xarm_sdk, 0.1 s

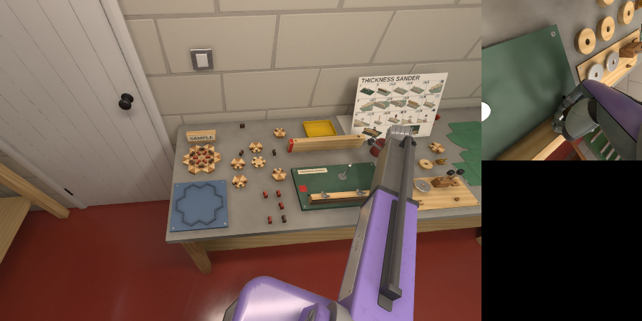R 638 -170 45, -71 27 -65, 31 -71 -63, 3, tips 15 32 122, 15 64 122, 6 36 87, -9 31 78, -18 32 70. Base. Camera 27 194 831, 57 20 -80, 33 -94 0
arm.set_servo_cartesian([638.4, -169.8, 45.3, -135.6, 24.9, 46.1])
arm.set_gripper_position(26)
arm.move_thumb(15.4, 32.3, 121.9)
arm.move_index(15.5, 64.2, 122.5)
arm.move_middle(6.2, 36.1, 86.6)
arm.move_ring(-8.6, 31.1, 78.1)
arm.move_little(-17.8, 32.0, 69.6)
base.move(0.0, 0.0, 0.0)

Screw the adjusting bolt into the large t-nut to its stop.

arm.set_servo_cartesian([637.0, -166.9, 45.6, -167.6, 30.7, 30.8])
arm.set_gripper_position(1)
arm.move_thumb(15.4, 39.3, 119.9)
arm.move_index(16.5, 57.2, 121.4)
arm.move_middle(6.2, 35.1, 83.6)
arm.move_ring(-8.6, 31.1, 75.1)
arm.move_little(-17.8, 32.0, 68.6)
base.move(-0.1, -0.1, 0.0)
